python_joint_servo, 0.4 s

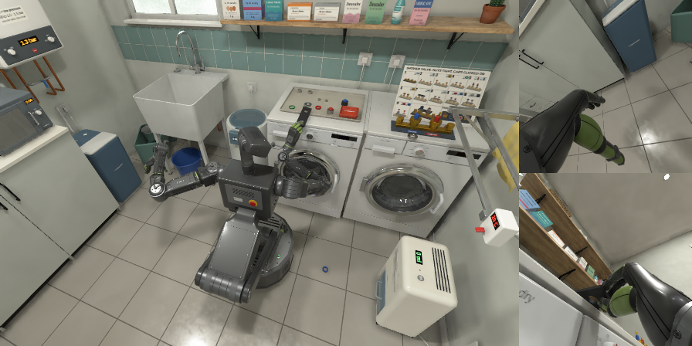R joints 51 28 -58 124 -76 -82 69, 488 -157 859, 90 -38 22, -25 -2 97, 2, tips 15 37 124, 21 55 125, 2 53 124, -10 43 56, -22 42 50. L joints 100 134 -82 111 52 -98 72, 76 698 618, 0 -1 -100, 24 -97 1, 96, tips 15 12 123, 21 -106 124, 4 -106 125, -13 -107 122, -28 -104 102. Torso joints 5. Base. Camera -820 -409 1700, 67 28 -68, 34 -94 -5
right.servo_j([0.887, 0.493, -1.006, 2.162, -1.325, -1.423, 1.204])
right.gripper.move(0.002)
right.move_thumb(0.015, 0.037, 0.124)
right.move_index(0.021, 0.055, 0.125)
right.move_middle(0.002, 0.053, 0.124)
right.move_ring(-0.010, 0.043, 0.056)
right.move_little(-0.022, 0.042, 0.050)
left.servo_j([1.744, 2.333, -1.430, 1.931, 0.916, -1.705, 1.262])
left.gripper.move(0.096)
left.move_thumb(0.015, 0.012, 0.123)
left.move_index(0.021, -0.106, 0.124)
left.move_middle(0.004, -0.106, 0.125)
left.move_ring(-0.013, -0.107, 0.122)
left.move_little(-0.028, -0.104, 0.102)
torso.move(0.005)
base.move(0.000, 0.000, 0.000)

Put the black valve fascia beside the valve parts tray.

right.servo_j([0.871, 0.496, -1.014, 2.156, -1.346, -1.426, 1.222])
right.gripper.move(0.000)
right.move_thumb(0.017, 0.064, 0.112)
right.move_index(0.020, 0.041, 0.119)
right.move_middle(0.005, 0.040, 0.116)
right.move_little(-0.021, 0.042, 0.051)
